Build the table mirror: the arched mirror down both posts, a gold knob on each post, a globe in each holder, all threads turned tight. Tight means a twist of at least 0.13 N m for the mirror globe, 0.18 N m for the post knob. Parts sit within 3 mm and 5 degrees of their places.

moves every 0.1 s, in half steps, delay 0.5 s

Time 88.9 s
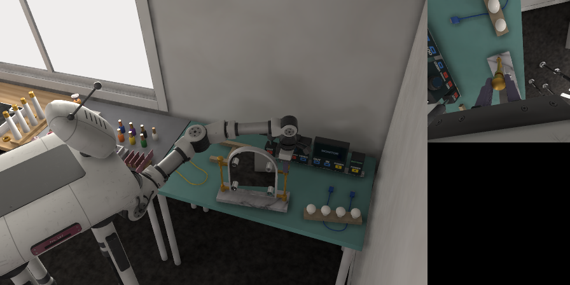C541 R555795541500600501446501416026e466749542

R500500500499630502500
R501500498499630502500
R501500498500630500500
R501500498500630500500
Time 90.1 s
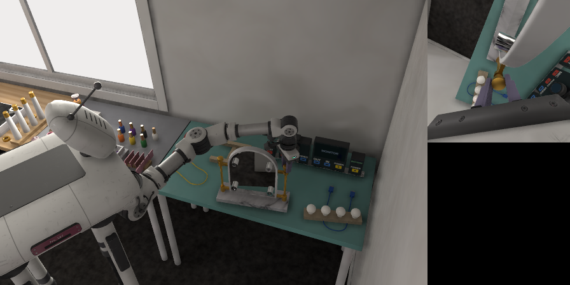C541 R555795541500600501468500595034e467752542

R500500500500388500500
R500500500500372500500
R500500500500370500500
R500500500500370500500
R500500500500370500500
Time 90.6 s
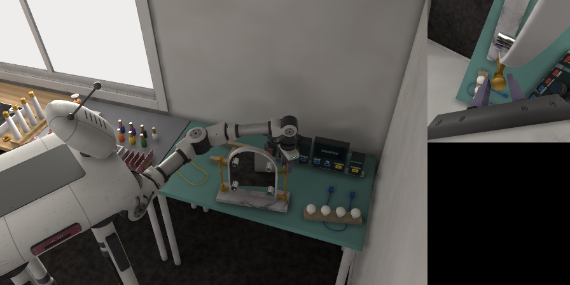C541 R555795541500600500463500593036e467752542

R500500500501370498500
R500500500500370500500
R500500500500370500500
R500500500500370500500
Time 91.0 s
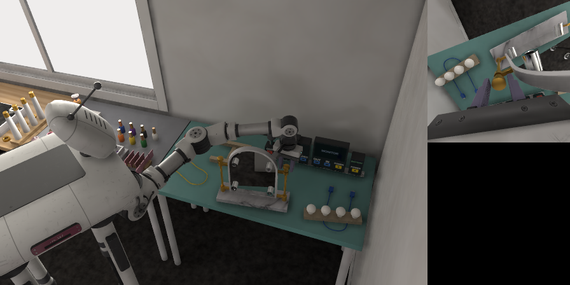C541 R555796541500600500404500527036e467751542

R500500500500370500500
R500500500500370500500
R500500500500370500500
R500500500502372501500
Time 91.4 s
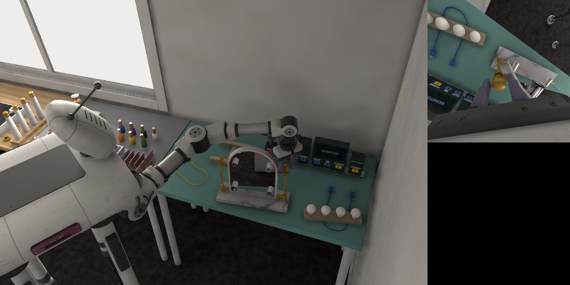C541 R555795541500600500413500451036e466750542

R500500500502370501500
R500500500500370500500
R500500500501370498500
R500498500501370498500
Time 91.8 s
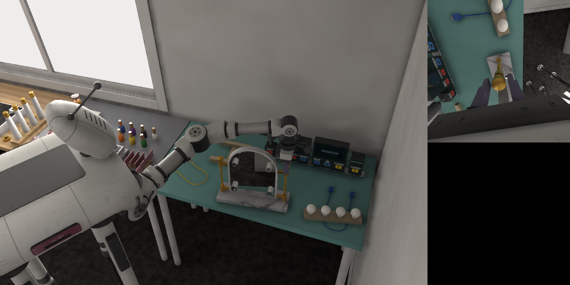C541 R555796541500600500483500401036e466749541

R500500500500370500500
R500500500500370500500
R500500500500370500500
R500500500500370500500
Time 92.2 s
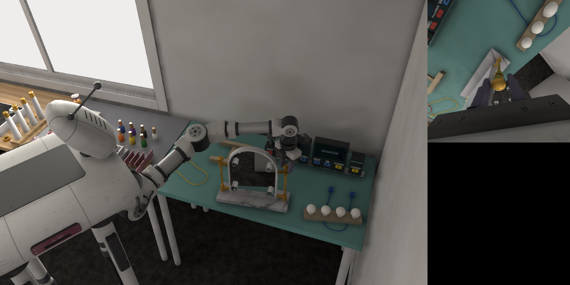C541 R555796541500600500574500433036e466746541

R500500500500370500500
R499500502502398501492
R500500500500444500500
hold
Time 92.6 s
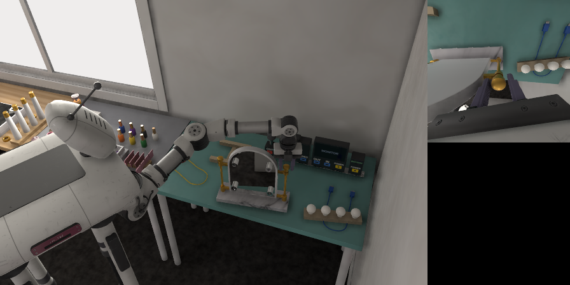C541 R555796541500600501599500515036e466744540

hold
R500500500500500500492
R500500500500500500492
hold
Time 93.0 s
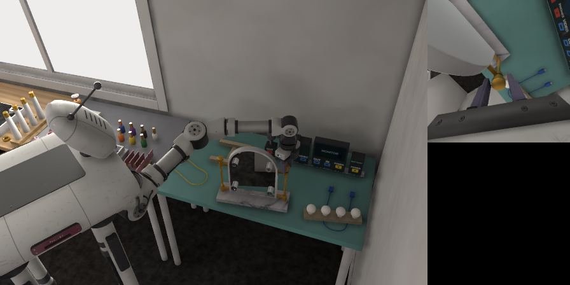C541 R555795541500600501564500577036e466743540

hold
R500500500500500500492
hold
hold
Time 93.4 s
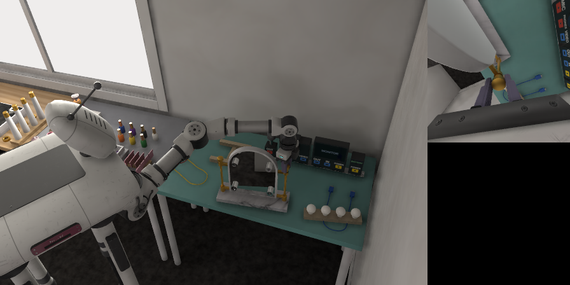C541 R555796541500600500558500582027e466742540

R500500500500550500500
R500500500500600500500
R500500500500628500500
R500500500500630500500
R500500500500630500500
R500500500500630500500
R500500500500630500500
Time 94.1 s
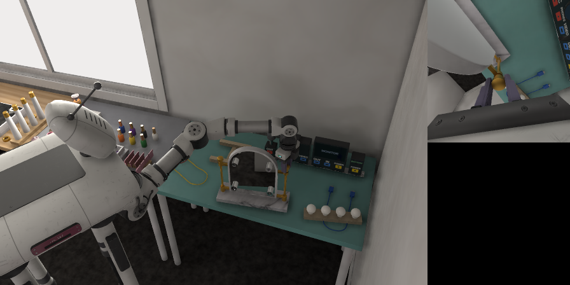C541 R555796541500600500573500568026e466743540

R500500500500630500500
R500500500500630500500
R500500500500630500500
R500500500500630500500
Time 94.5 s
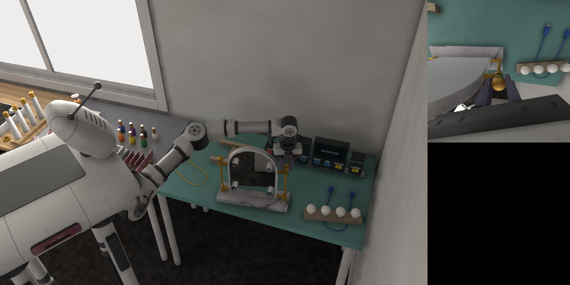C541 R555796541500600501597500476026e466746541

R500500500500630500500
R500500500499630502500
R500500500500630500500
R500500500500630500500
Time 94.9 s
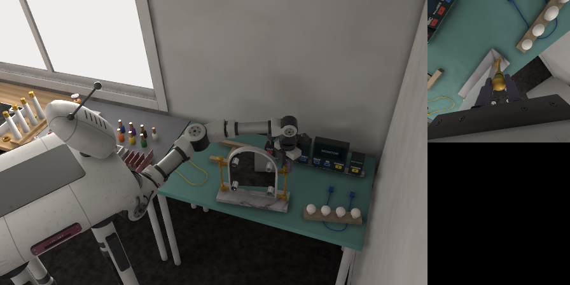C541 R555796541500600500552500414026e466747541

R500500500500630500500
R500500500500630500500
R500500500500630500500
R500500500500630500500
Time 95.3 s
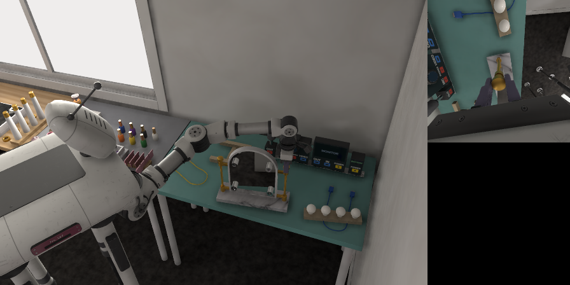C541 R555796541500600500466500406026e466749542

R500500500500630500500
R500500500500630500500
R500500500500630500500
R500500500500630500500
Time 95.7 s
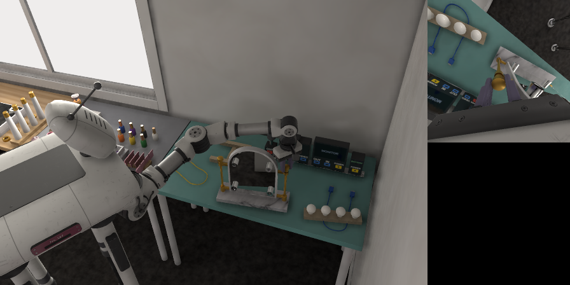C541 R555796541500600500403500478026e466751542

R500500500500622500510
R500500500500580500500
R500500500500534500500
hold
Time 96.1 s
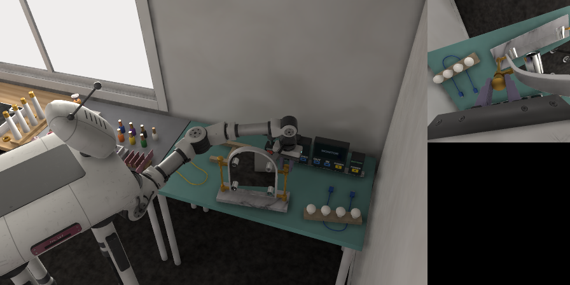C541 R555796541500600500421500562026e466752542

R500500500502492501500
R500500500502450501500
R501500498500404500500
R500500500500378500500
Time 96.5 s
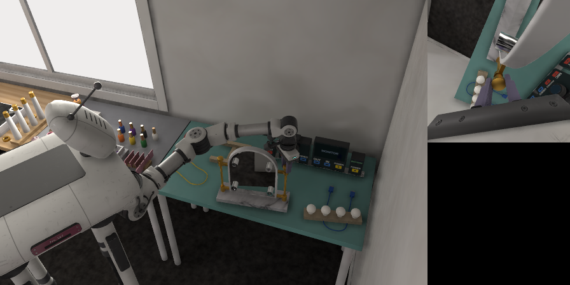C541 R555796541500600500468500595036e466752542

R500500500500372500500
R500500500500370500500
R500500500501370498500
R500500500501370498500
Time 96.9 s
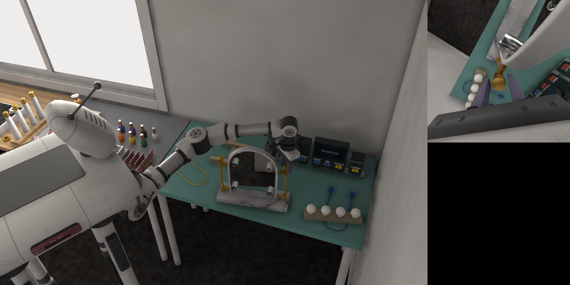C541 R555796541500600501449499586036e467752542

R500498500500370500500
R500500500500370500500
R500500500500370500500
R500502500501370498500
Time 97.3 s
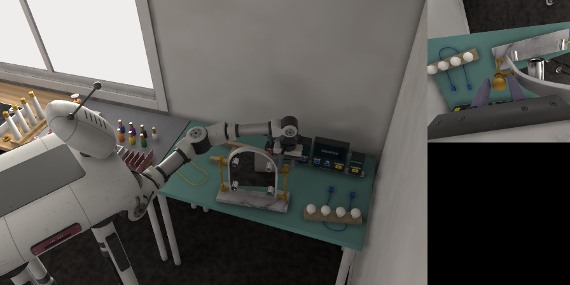C541 R555796541500600501400500505036e467751542

R500500500501370498500
R500500500500370500500
R500498500500370500500
R500500500500370500500
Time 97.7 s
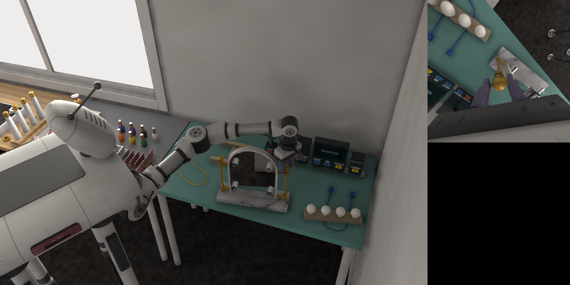C541 R555796541500600501426500433036e467750541

R498500499501370498500
R500500500500370500500
R500500500500370500500
R500500500500370500500
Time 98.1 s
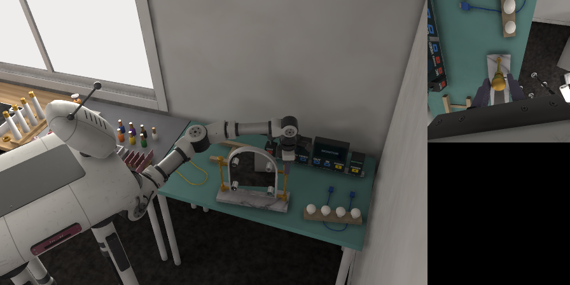C541 R555796541500600500505501400036e466749541

R499500502503370500500
R500498500500370500500
R500500500500370500500
R500500500500370500500
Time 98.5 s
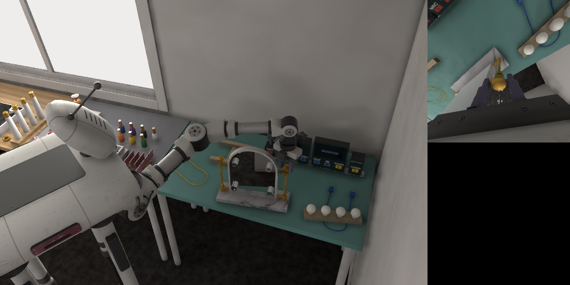C541 R555796541500600500587500451036e466746541

R500500500500380500492
R500500500500420500500
hold
R500500500500494500492
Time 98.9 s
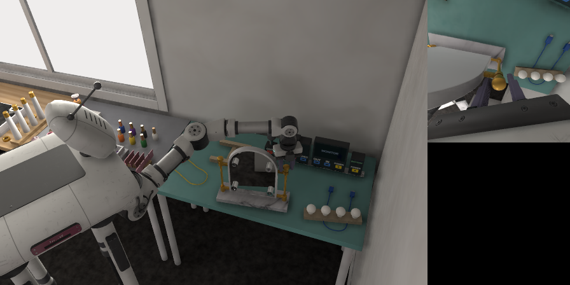C541 R555796541500600500593500537036e466744540

R500500500
hold
R500500500500508500500
R500500500500550500492
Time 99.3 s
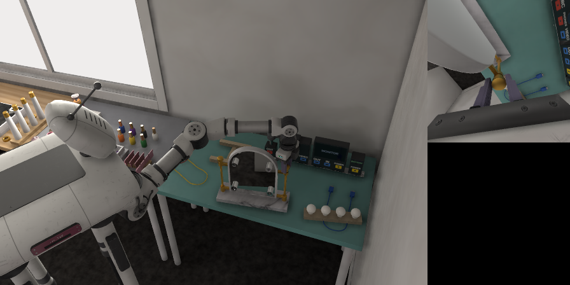C541 R555796541500600500558500581028e466743540

R500500500500596500500
R500500500500624500500
R500500500500628500500
R500500500500630500500
R500500500500630500500
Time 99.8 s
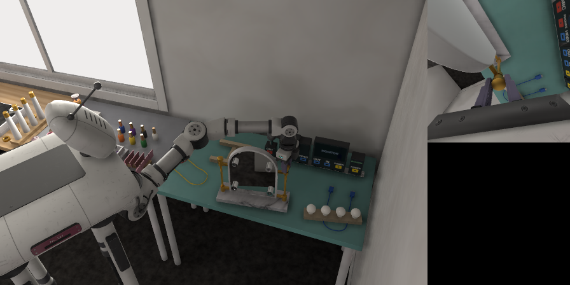C541 R555796541500600500559500581027e466743540

R500500500500630500500
R500500500500630500500
R500500500499630502500
R500500500499630502500
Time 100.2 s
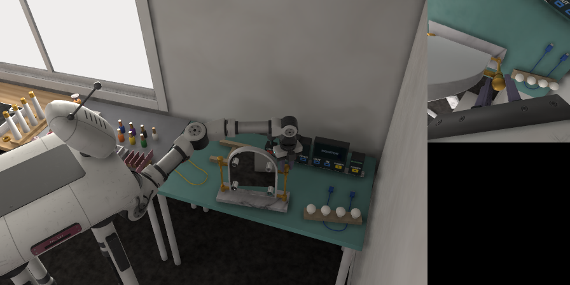C541 R555796541500600501598500520026e466745540

R500500500500630500500
R500500500500630500500
R500500500500630500500
R500500500500630500500
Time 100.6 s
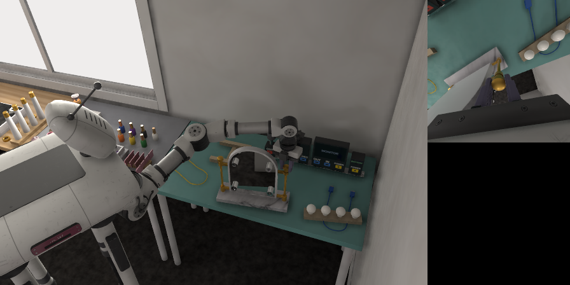C541 R555796541500600501569500428026e466747541

R500500500500630500500
R500500500499630502500
R500500500499630502500
R500500500499630502500
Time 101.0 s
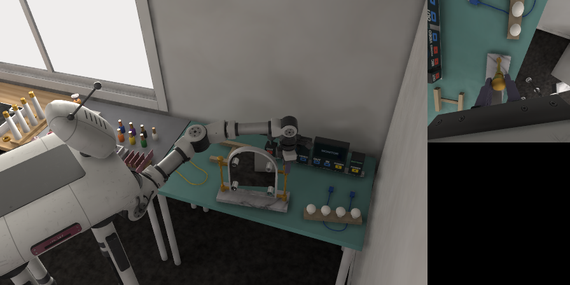C541 R555796541500600501488501401026e466749542

R500500500499630502500
R500500500499630502500
R500500500499630502500
R500500500500630500500
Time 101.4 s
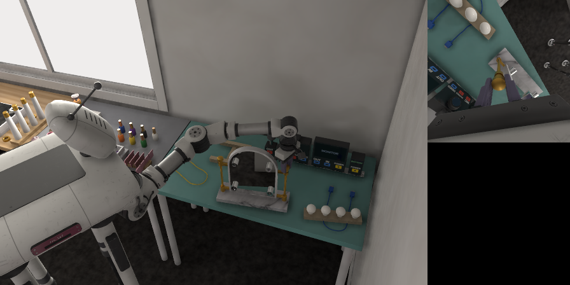C541 R555796541500600501422501438026e466750542

R500500500500630500500
R500500500500622500500
R501500498500580500500
R500500500500534500500
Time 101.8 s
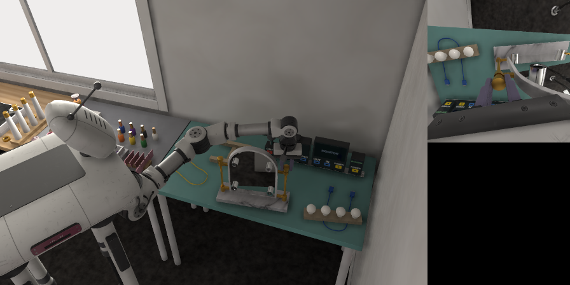C541 R555796541500600501405500533026e466752542

hold
hold
R500500500500500500510
hold
